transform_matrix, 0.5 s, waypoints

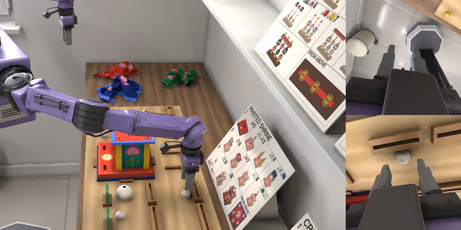R 496 -591 77, -1 0 -100, -42 -91 0, 50. L 432 287 299, 0 0 -100, -17 -99 0, 32. Base. Camera -253 -1517 1012, 51 70 -50, 83 -56 6
right matrix: 0.907 -0.421 -0.008 0.496 -0.421 -0.907 -0.002 -0.591 -0.006 0.005 -1.000 0.077; gripper: 0.050
left matrix: 0.985 -0.172 0.003 0.432 -0.172 -0.985 0.001 0.287 0.003 -0.001 -1.000 0.299; gripper: 0.032
base: 0.000 0.000 0.000

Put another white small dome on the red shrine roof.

right matrix: 0.906 -0.422 -0.002 0.496 -0.422 -0.906 -0.002 -0.590 -0.001 0.003 -1.000 0.025
